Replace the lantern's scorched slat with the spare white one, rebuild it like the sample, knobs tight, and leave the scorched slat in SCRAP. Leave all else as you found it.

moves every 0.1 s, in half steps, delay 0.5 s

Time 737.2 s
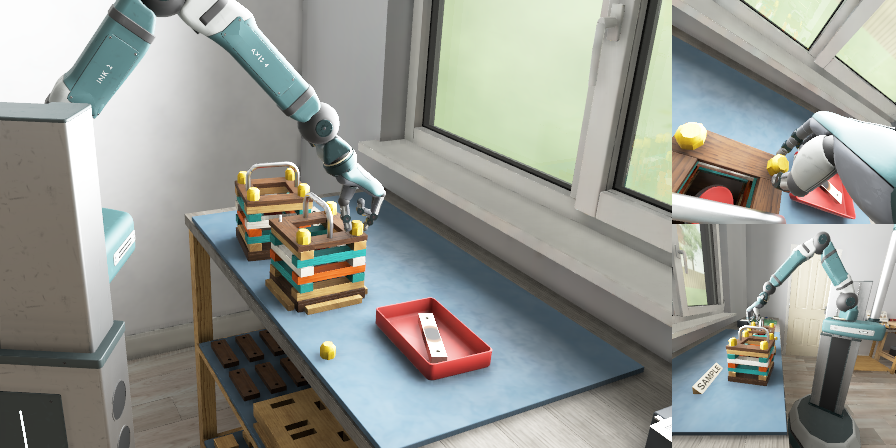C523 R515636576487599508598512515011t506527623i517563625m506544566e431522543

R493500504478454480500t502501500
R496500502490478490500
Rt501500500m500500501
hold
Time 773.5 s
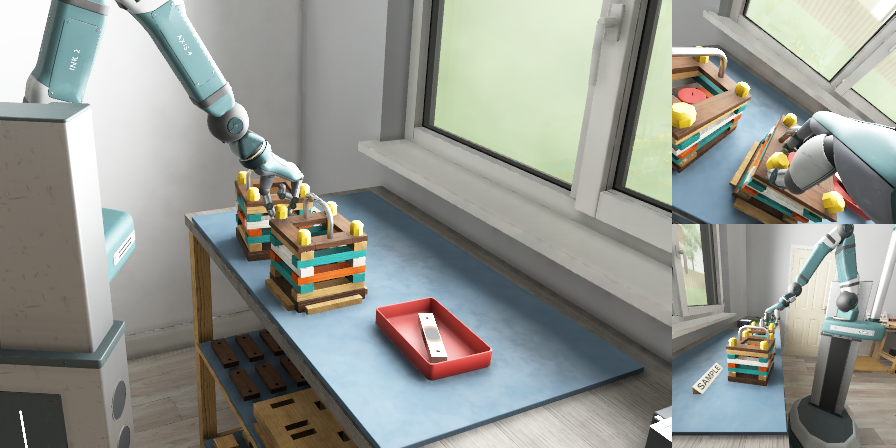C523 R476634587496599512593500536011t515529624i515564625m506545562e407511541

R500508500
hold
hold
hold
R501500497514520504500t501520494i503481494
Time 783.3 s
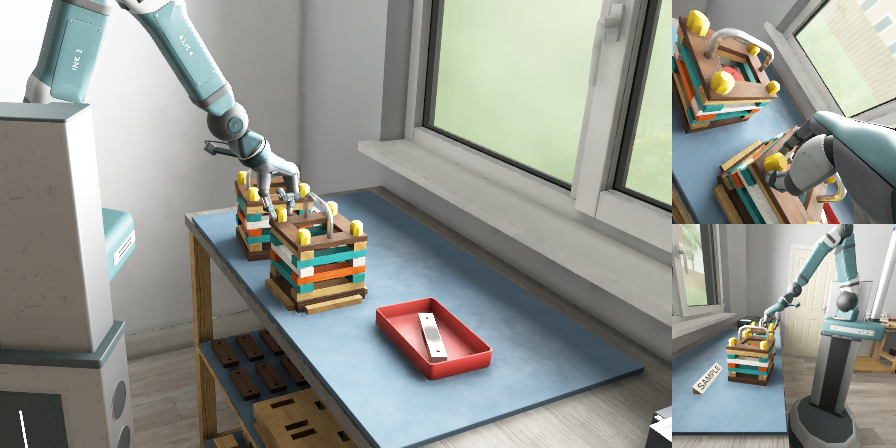C523 R476635588516598488567498574013t515527624i515566626m506543574e407511542

R502500487560580517500t502498501i501502501
R501498497513516502500t502497501i500504501
R501496506460448490500t502498500
R499496510437414477500
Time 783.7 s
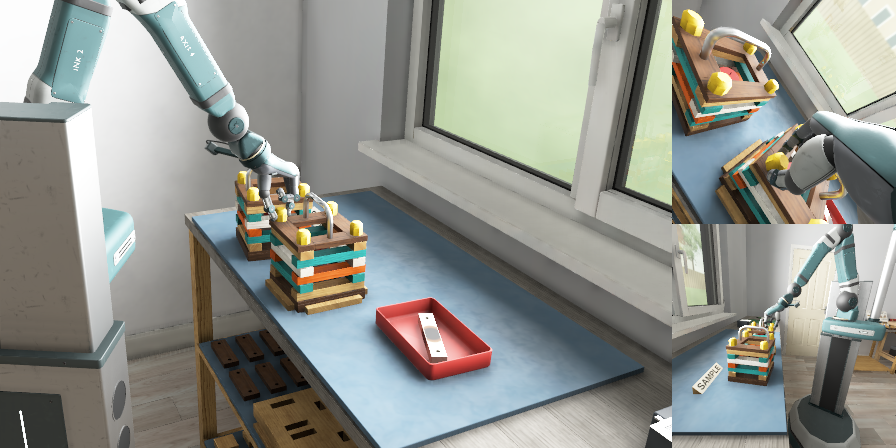C523 R476635588504600496581499558010t514529624i516564624m506543571e408512542

R494498510439406467500t501502500i499496500m500500502
R490500508446406456500t500501500
R488502507457420455500i499495500
R496502502491484491500t500505499i500496499
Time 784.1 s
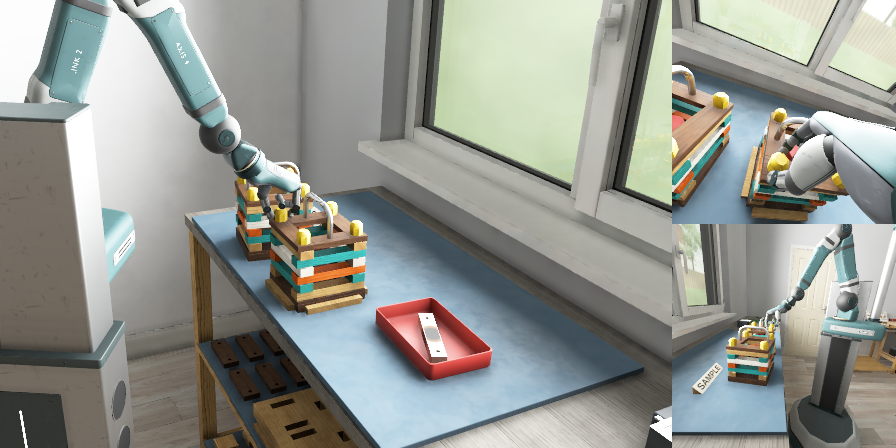C523 R476635588497596529599499515014t514526624i516566625m506543572e409512541

R506498499526552531500t501512497i502489496m500500498
R511498494547588545500t502520494i503482493m500500497
R508500489556596540500t502516496i502485495m500500498
R502500487563594527500t501505499i500496499m500500501
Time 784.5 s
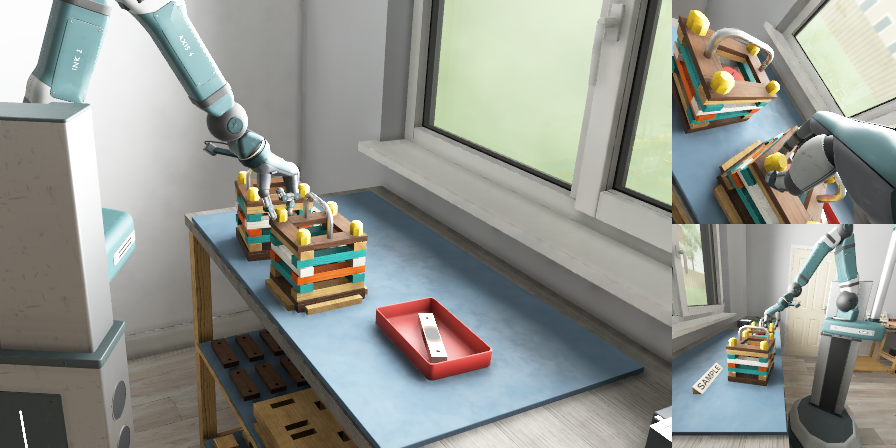C523 R476635588516598488567498574014t515526624i515566626m506543573e408511542

R499500487561580515500t501498500i500503501m500500502
R500498496513516502500t501496500i500505501
R501498506458448491500t501496500
R500498512437414477500
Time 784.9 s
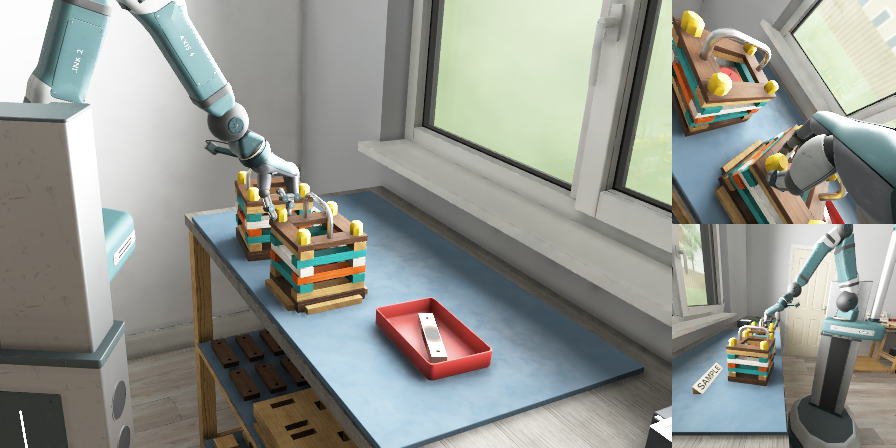C523 R476635588504600497581499558011t514527624i516564625m506543572e408512542

R495498512439406467500t501500500i500502500
R489500508446406456500m500500501
R486502508455414452500
R491502505473446467500
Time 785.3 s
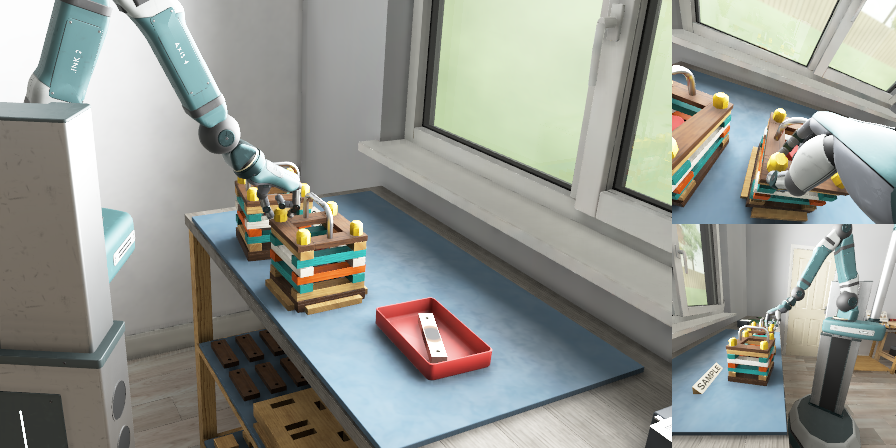C523 R476635587497596529599499515015t514526624i515567626m506543573e409512541

hold
hold
hold
Rt500510501i500494500
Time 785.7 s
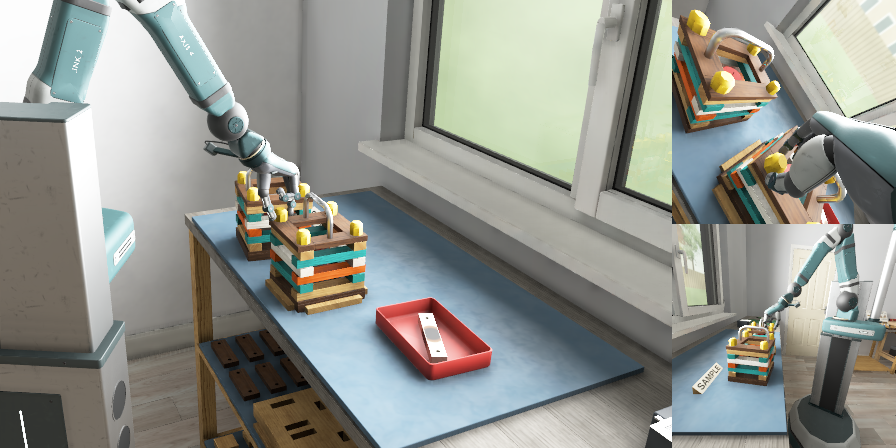C523 R476635588516598487567499574018t515524624i515570626m506543574e408512542

R500500500503506505500
R505498497520538523500t500501500i500494500
R511498496537572543500t501504499i500497499
R512498493548590547500t502515495i502486496m500500498
